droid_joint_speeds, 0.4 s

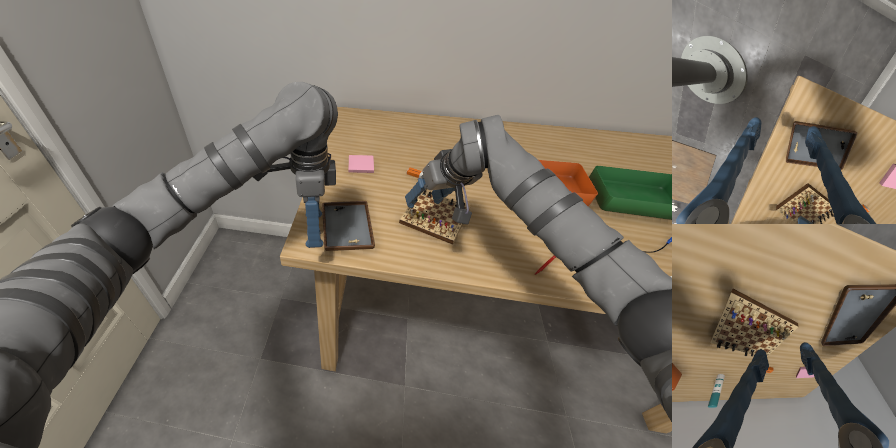R joints 62 16 -55 73 -159 89 172, 729 -52 105, 44 23 -87, -44 90 2, 50. L joints 61 27 -53 89 118 -142 29, 575 169 118, 0 0 -100, 96 27 0, 70. Camera 99 17 629, 68 15 -71, 21 -98 0

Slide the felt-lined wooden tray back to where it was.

[-0.02, 0.08, 0.00, 0.16, -0.01, 0.07, 0.04, 0.50, 0.00, 0.00, 0.00, 0.00, 0.00, 0.00, 0.00, 0.44]
